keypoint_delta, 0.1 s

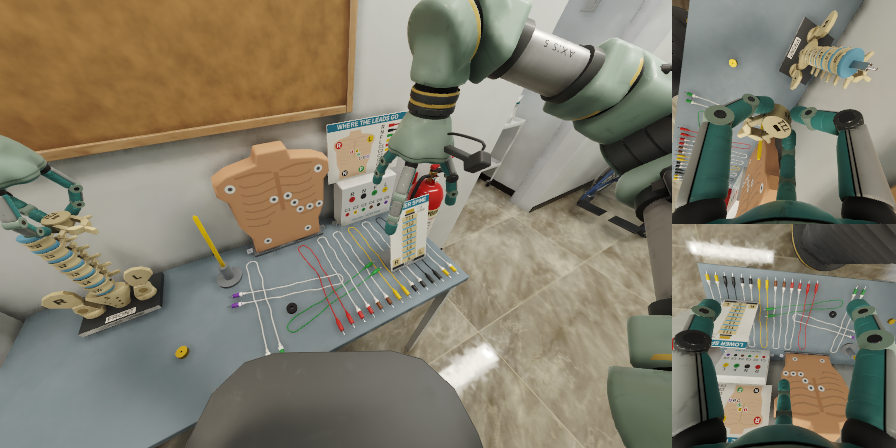R 128 250 326, 0 100 0, -100 0 -2, 142, tips 0 -82 147, 71 41 147, -71 41 147. L -511 274 298, -11 99 2, -99 -11 9, 30, tips 0 17 142, 25 -7 145, -25 -6 144. Base. Camera 1430, 0 69 72, 100 0 0

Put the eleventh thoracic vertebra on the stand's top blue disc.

R500500500t500500500i500500500 L486495501515501483481497518t500502500i485501495m515500496 B500500500
